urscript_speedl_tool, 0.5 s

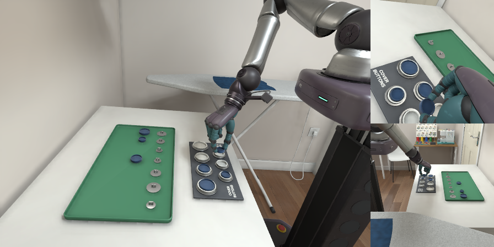R 141 354 568, 7 99 -13, -86 0 -52, 14, tips 16 26 124, 15 65 126, 7 45 63, -10 42 56, -22 41 51. Camera 433, 4 44 90, 100 -8 0

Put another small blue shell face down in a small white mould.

speedl(in_tool([0.001, -0.010, 0.009, 0.00, 0.00, 0.00]), a=5)
rq_move(255)
set_thumb([0.000, 0.000, 0.000])
set_index([0.000, 0.000, 0.000])
set_middle([0.000, 0.000, 0.000])
set_ring([0.000, 0.000, 0.000])
set_little([0.000, 0.000, 0.000])
